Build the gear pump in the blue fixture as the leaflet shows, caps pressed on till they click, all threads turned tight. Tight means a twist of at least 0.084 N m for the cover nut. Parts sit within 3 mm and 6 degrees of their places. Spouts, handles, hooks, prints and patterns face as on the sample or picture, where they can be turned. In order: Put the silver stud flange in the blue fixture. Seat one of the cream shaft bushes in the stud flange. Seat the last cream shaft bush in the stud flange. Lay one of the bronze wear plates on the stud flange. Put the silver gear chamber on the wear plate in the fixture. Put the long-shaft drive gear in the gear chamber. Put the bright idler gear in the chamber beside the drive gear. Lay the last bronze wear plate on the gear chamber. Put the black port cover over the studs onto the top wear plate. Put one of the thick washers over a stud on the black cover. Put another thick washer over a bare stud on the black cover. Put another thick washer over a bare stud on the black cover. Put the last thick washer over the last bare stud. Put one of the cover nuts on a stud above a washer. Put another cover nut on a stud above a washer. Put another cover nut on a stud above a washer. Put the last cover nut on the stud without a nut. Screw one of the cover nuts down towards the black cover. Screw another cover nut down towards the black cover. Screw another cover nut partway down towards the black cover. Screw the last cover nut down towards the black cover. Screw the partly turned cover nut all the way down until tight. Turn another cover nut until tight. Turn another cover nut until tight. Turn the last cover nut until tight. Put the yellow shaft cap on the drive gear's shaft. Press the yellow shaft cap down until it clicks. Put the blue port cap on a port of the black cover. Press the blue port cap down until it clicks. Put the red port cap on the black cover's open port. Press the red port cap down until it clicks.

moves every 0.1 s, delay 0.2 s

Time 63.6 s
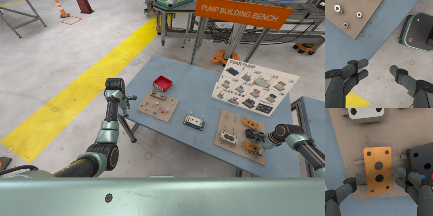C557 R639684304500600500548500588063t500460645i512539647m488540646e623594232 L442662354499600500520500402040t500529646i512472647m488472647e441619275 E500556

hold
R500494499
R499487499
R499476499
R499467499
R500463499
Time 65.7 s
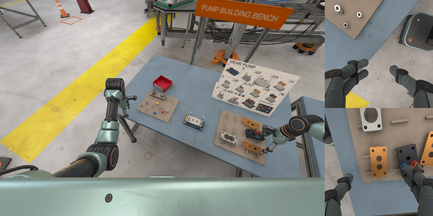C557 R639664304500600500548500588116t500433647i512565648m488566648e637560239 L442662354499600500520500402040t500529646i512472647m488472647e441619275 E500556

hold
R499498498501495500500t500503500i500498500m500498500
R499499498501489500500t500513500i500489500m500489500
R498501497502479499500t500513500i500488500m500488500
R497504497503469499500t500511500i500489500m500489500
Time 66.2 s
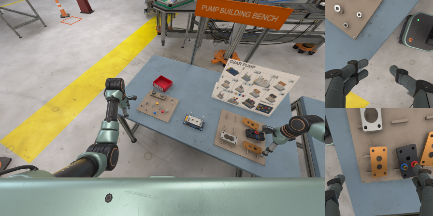C557 R639664304500600501544499590126t500427645i512572647m488572647e637557240 L442662354499600500520500402040t500529646i512472647m488472647e441619276 E500556

R496505496503458499500t500507500i500489500m500489500
R495507497504453500500t500505500i500489500m500489500
R496507496504450501500t500504500i500489500m500489500
R497507496504449501500t500505499i500489499m500489499
R497507497504449502500t500507500i500489495m500489495
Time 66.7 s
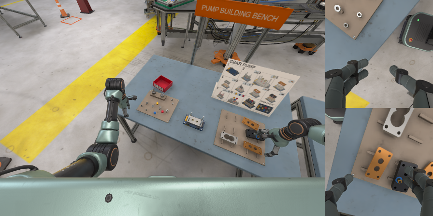C557 R637668304499600505482494598093t500443646i512553647m488553647e637557240 L442662354499600500520500402040t500529646i512472647m488472647e441619275 E500556

R497507498503450503500t500508500i500488490m500488490
R497507498502451503500t500509499i500487485m500487485
R496507498502451503500t500509495i500489488m500489488
R496507498502450503500t500509492i500490493m500490493
R496508499501448504500t500509489i500490498m500490498
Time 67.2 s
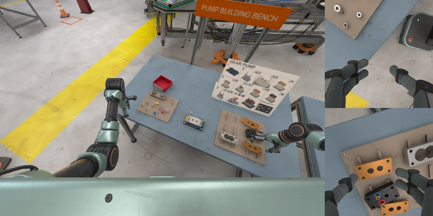C557 R636672303488599505414487549063t500453645i512533635m488533635e633574232 L442662354499600500520500402040t500529646i512472647m488472647e441619276 E500556

R496508499500448504500t500512488i500495500m500495500
R496508499499449504500t500510492i500495500m500495500
R496508499499448503500t500508496i500496500m500496500
R496508499498449503500t500506499m500496500
R496507499498453502500t500505500
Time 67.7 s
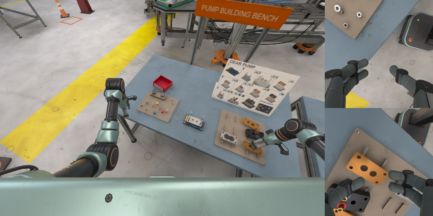C557 R634677302482598489413479455034t500471630i512522631m488522631e625592236 L442662354499600500520500402040t500529646i512472647m488472647e441619276 E500556

R496506499498461502500t500504500m500500499
R497507499499474501500t500506498i500497499m500498499
R498508498499487500500t500504500i500499500m500499500
R498506498t500503499i500497499m500496500
Rt500500501i500501501m500500501
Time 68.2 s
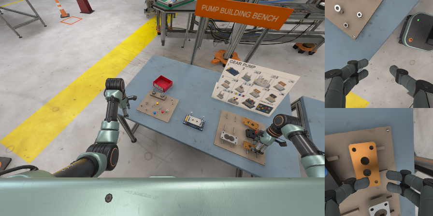C557 R633681302488597478452475416025t500478629i512519630m488520630e618601242 L442662354499600500520500402040t500529646i512472647m488472647e441619275 E500556

Ri500501500
hold
hold
R500504499m500501500
R500509499500500499500
R500512499
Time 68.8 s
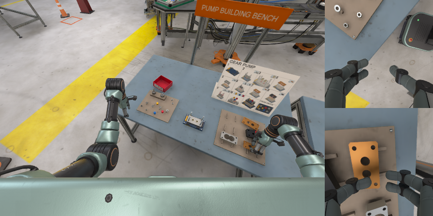C557 R633683302489597477453475416023t500479630i512519630m488519631e617602243 L442662354499600500520500402040t500529646i512472647m488472647e441619275 E500556

R499512500
R499510499
R499507499
hold
hold
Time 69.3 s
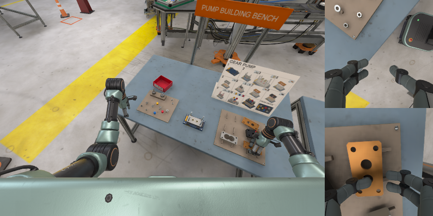C557 R634689302490597477453475416024t500479629i512519630m488520631e613605245 L442662354499600500520500402040t500529646i512472647m488472647e441619275 E500556

hold
Rt500504500i500496500m500495499
Rt500505500i500495500m500495499
Rm500495500
Rt500503500i500495500m500495500
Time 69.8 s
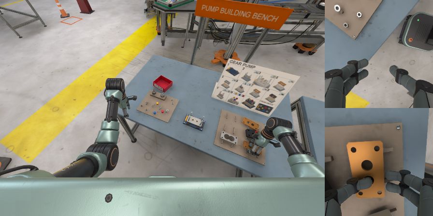C557 R634689302490597477452475416018t500482629i512517630m488517630e613605245 L442662354499600500520500402040t500529646i512472647m488472647e441619275 E500556

Rt500498500i500495500m500501500
Ri500499500m500499500
Rt500504498i500497498m500496498
Rt500510495i500495496m500492496
Rt500513493i500492495m500491495
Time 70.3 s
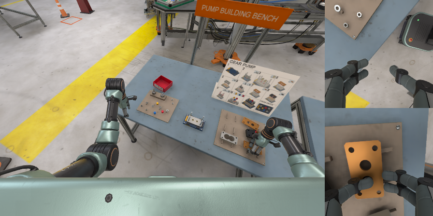C557 R634689302490597477453475416014t500482629i512513630m488514630e613605245 L442662354499600500520500402040t500529646i512472647m488472647e441619275 E500556

Rt500512493
Rt500511494i500492496m500491496
Rt500509495i500493497m500493497
hold
hold
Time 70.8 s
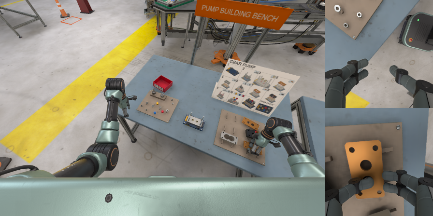C557 R634689302490597477453475416014t500483629i512514630m488514630e613605245 L442662354499600500520500402040t500529646i512472647m488472647e441619275 E500556

R499496499
R499493498
R499491498
R499490497
R499490497501500499500
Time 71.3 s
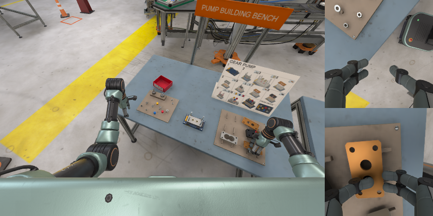C557 R633687302490597477453475416013t500483630i512513630m488514630e614604244 L442662354499600500520500402040t500529646i512472647m488472647e441619275 E500556

R499491496502499499500t500511494i500493496m500492496
R498492495505498498500t500512493i500492496m500491496
R498492492508498496500t500513492i500491495m500490495
R498491489512497495500
R496493487514496495500
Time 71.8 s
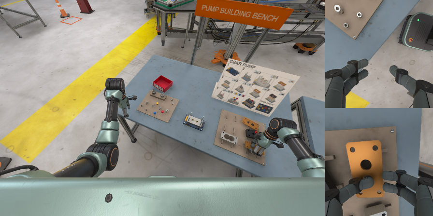C557 R633684300493598483454482413013t500483630i512513630m488514630e619599236 L442662354499600500520500402040t500529646i512472647m488472647e441619275 E500556

R494501488512496496500t500513491
R494509490508498497500
R497513495504499499500
R499513498
R500507500501500500500
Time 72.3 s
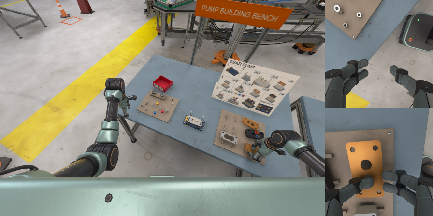C557 R632687296500600500458500409013t500483630i512513630m488514630e625590226 L442662354499600500520500402040t500529646i512472647m488472647e441619276 E500556

R499502498
hold
hold
R499500499500501499500
R499503499
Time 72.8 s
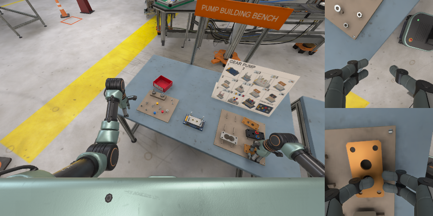C557 R632689296500600500457500410013t500483630i512513630m488514630e624592226 L442662354499600500520500402040t500529646i512472647m488472647e441619276 E500556

R498504498500501500500
R498503498t500510494i500493497m500493497
R499502499t500503499i500497499m500497499
Rt500499501i500501500m500501500
Rt500497500i500502500m500502500
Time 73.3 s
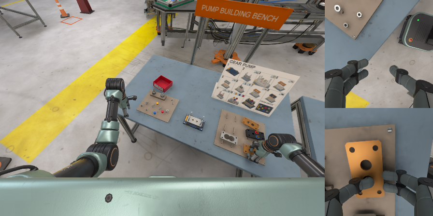C556 R632690296500600500456501410013t500483630i512513631m488514631e623594226 L442662354499600500520500402040t500529646i512472647m488472647e442619276 E500556

Rt500496500i500504500m500504500
Rt500495500i500505500m500504500
hold
Rt500496501i500502500
hold
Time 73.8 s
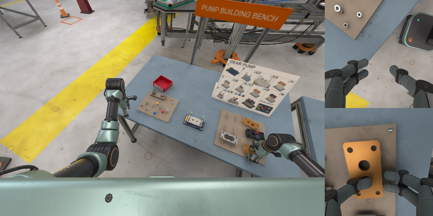C557 R632691296500600501456501410022t500479629i512518630m488518630e622594226 L442662354499600500520500402040t500529646i512472647m488472647e442619276 E500556

hold
Rt500498502
hold
hold
hold
R498500501t500500501 B500500498
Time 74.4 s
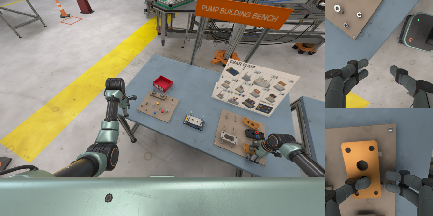C557 R632690296500600501456501410025t500477630i512518630m488518630e622594226 L442662354499600500520500402040t500529646i512472647m488472647e442619276 E500556

R495500505499499500500 B500499494
R491501510499498500500 B499498489
R488501514500497500500 B499498485
R487501516500496500500t500500501 B499498481
R485501518500496501500 B499497479
